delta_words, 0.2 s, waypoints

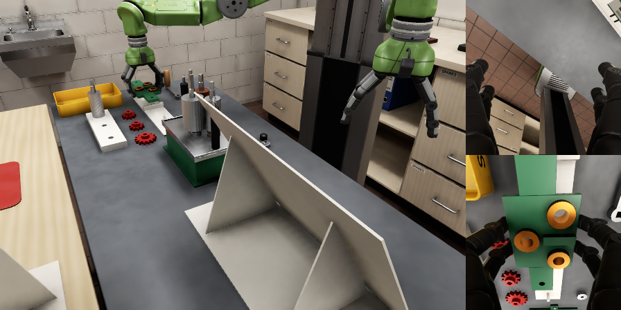R -306 432 1146, 1 100 -1, 87 0 49, 73, tips 18 -45 146, 18 44 147, -18 44 147, -18 -45 146. L 287 285 589, 0 100 0, -93 0 38, 126, tips 18 74 147, 18 -74 147, -18 -74 147, -18 74 147. Base. Camera 1345, 0 52 85, 100 1 0

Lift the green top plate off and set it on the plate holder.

R left 8 down 31 away 19 tipaway 1 cw 1 tipleft 1 close 15t500535491i500450482m500449482r500551483 L right 1 cw 1 B500499500
